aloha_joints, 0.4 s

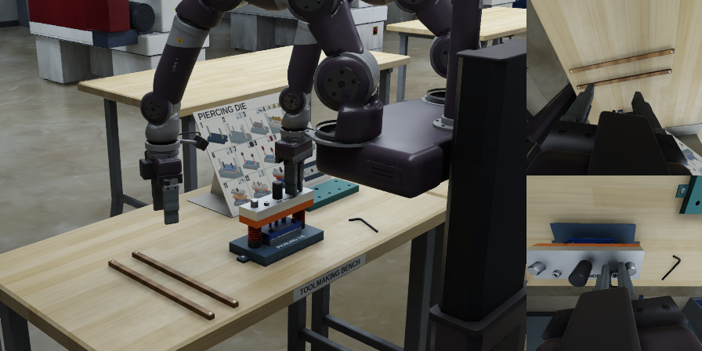R joints -29 35 40 91 0 14 18, 371 -18 138, 0 0 -100, 19 -98 0, 16. L joints 27 22 51 82 0 24 40, 389 359 184, 1 0 -100, 93 -37 1, 70. Torso joints 918. Base. Camera -702 1198 736, 66 -68 -33, -72 -69 0
[0.477, 0.388, 0.894, 1.431, 0.008, 0.419, 0.703, 0.74, -0.502, 0.616, 0.706, 1.581, -0.003, 0.236, 0.309, 0.17, 0.918, 0.000, 0.000, 0.000]

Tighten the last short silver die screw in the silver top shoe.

[0.477, 0.393, 0.892, 1.426, 0.007, 0.422, 0.704, 0.74, -0.515, 0.618, 0.705, 1.584, 0.004, 0.236, -0.617, 0.17, 0.918, 0.000, 0.000, 0.000]
